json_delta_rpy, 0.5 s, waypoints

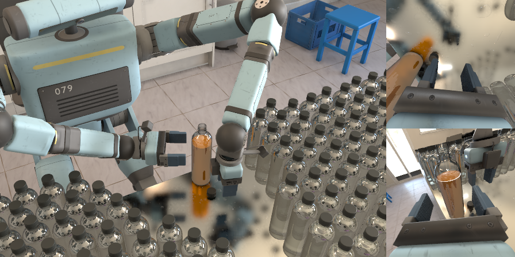R 457 179 132, 47 89 0, 89 -47 0, 84. L 605 245 91, 0 0 -100, 95 -31 0, 50. Camera 1254 -199 951, -68 35 -64, 46 89 1

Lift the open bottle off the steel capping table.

{"right": {"position": {"x": 30.0, "y": 58.8, "z": -10.5}}, "left": {"position": {"x": 0.1, "y": 0.2, "z": -0.3}}}
